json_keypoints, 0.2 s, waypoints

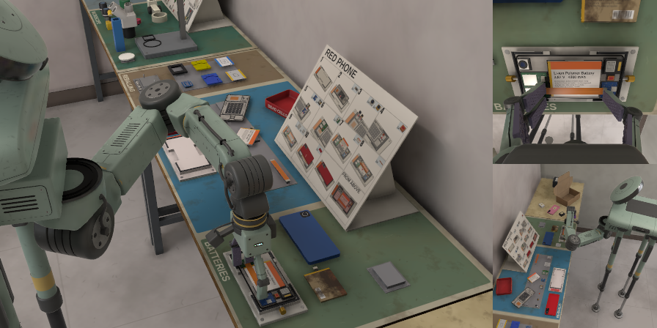R 544 -39 32, 1 0 -100, 17 -98 0, 97. Base. Camera 396 -901 889, 14 82 -56, 98 -18 -3
{"arm": {"points": [543.2, -39.2, 151.5, 533.8, 19.1, 31.7, 554.2, -96.5, 31.4]}, "base": [0.0, 0.0, 0.000]}

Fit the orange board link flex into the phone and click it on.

{"arm": {"points": [544.3, -37.3, 151.5, 534.1, 19.3, 31.6, 554.0, -94.0, 31.5]}, "base": [0.1, 0.0, 0.000]}
